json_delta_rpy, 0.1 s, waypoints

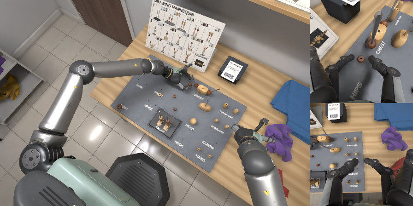R 592 -336 249, 52 1 -85, 0 -100 -1, 13, tips 0 -16 144, 23 102 129, 0 15 146, -23 100 132. L 749 2 56, 36 -64 -68, -87 -49 -1, 34, tips 0 27 145, 23 -102 129, 0 -25 147, -23 -103 129. Base. Camera 304 -163 1049, 22 25 -94, 55 -83 -9

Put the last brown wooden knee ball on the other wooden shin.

{"right": {"position": {"x": -4.9, "y": -19.3, "z": 13.7}, "rotation": {"roll": -0.2, "pitch": 0.7, "yaw": -0.3}, "thumb": {"thumb_x": 0.0, "thumb_y": -0.2, "thumb_z": 0.0}, "index": {"index_x": 0.0, "index_y": 0.2, "index_z": 0.5}, "middle": {"middle_x": 0.0, "middle_y": -0.1, "middle_z": -0.1}, "ring": {"ring_x": 0.0, "ring_y": 2.0, "ring_z": -2.0}}, "left": {"position": {"x": 3.0, "y": -6.2, "z": -3.0}, "rotation": {"roll": -0.6, "pitch": -0.2, "yaw": -0.9}, "thumb": {"thumb_x": 0.0, "thumb_y": 0.1, "thumb_z": -0.1}, "index": {"index_x": 0.0, "index_y": -0.7, "index_z": 0.1}, "middle": {"middle_x": 0.0, "middle_y": -0.1, "middle_z": -0.1}, "ring": {"ring_x": 0.0, "ring_y": 0.2, "ring_z": 0.3}}}
